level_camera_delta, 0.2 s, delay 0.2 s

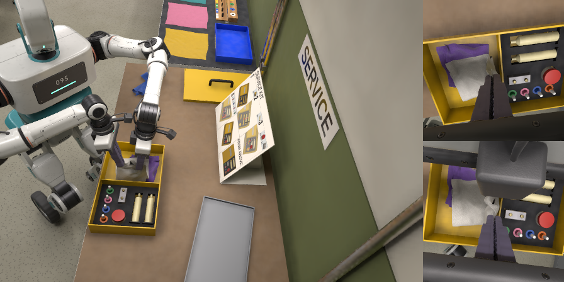R -196 997 690, 22 97 -7, 1 -7 -100, 2. L -128 1013 693, -13 99 -8, 4 -7 -100, 3. Base. Camera 1131, 10 77 63, 99 -13 0

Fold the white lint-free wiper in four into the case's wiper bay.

R493514525487504500498 L493507526487498500498 B500500500
